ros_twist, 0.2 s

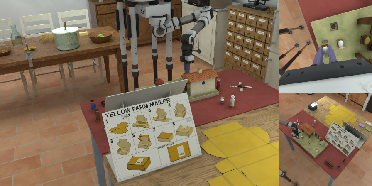R 573 39 91, 1 1 -100, 100 -3 1, 17. Base. Camera 2069 -923 847, -82 33 -46, 40 92 -5

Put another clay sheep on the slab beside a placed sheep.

twist: {linear: {x: -0.001, y: 0.002, z: -0.099}, angular: {x: 0.00, y: 0.00, z: 0.00}}
gripper: {position: 0.000}
cmd_vel: {linear: {x: 0.000, y: 0.000}, angular: {z: 0.00}}
